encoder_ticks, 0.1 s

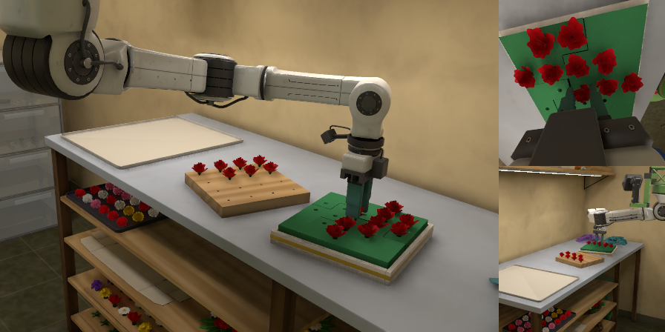R joints -16 79 87 77 -79 -90 18, 826 -235 72, 0 0 -100, -98 -19 0, 29. Torso joints 332. Base. Camera 9 -755 484, 66 67 -33, 73 -69 4
1863,2946,3043,2930,1154,1024,2253,29,332,0,0,2048

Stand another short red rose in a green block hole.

1863,2938,3047,2925,1161,1030,2255,44,332,0,0,2048
